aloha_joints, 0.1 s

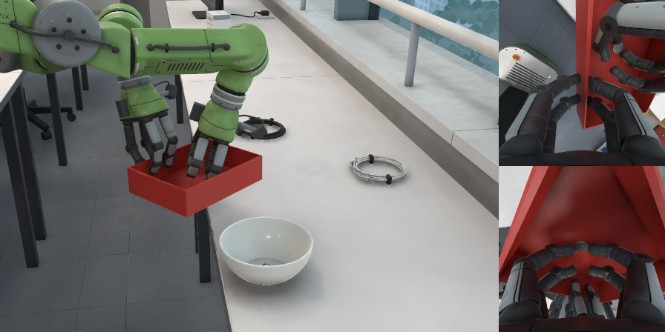R joints -17 -3 67 21 138 132 -116, 433 -67 86, -35 0 -94, -8 -100 3, 16, tips 18 -16 130, 18 16 131, -18 16 131, -18 -16 131. L joints -40 -24 34 99 147 111 -45, 359 -53 108, 20 -24 -95, 62 -72 31, 0, tips 18 6 146, 18 -8 145, -18 -8 145, -18 6 146. Torso joints 749. Camera 366 -1066 565, 15 90 -42, 99 -16 1
[-0.696, -0.422, 0.597, 1.728, 2.570, 1.936, -0.785, 0.00, 0.018, 0.006, 0.146, 0.018, -0.008, 0.145, -0.018, -0.008, 0.145, -0.018, 0.006, 0.146, -0.288, -0.052, 1.163, 0.371, 2.402, 2.305, -2.033, 0.12, 0.018, -0.016, 0.130, 0.018, 0.016, 0.131, -0.018, 0.016, 0.131, -0.018, -0.016, 0.131, 0.749]

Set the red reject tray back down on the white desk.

[-0.696, -0.425, 0.596, 1.732, 2.572, 1.932, -0.782, 0.00, 0.018, -0.020, 0.130, 0.018, 0.026, 0.123, -0.018, 0.026, 0.123, -0.018, -0.032, 0.116, -0.287, -0.056, 1.160, 0.379, 2.408, 2.295, -2.029, 0.07, 0.018, -0.015, 0.130, 0.018, 0.012, 0.131, -0.018, 0.012, 0.131, -0.018, -0.012, 0.131, 0.749]
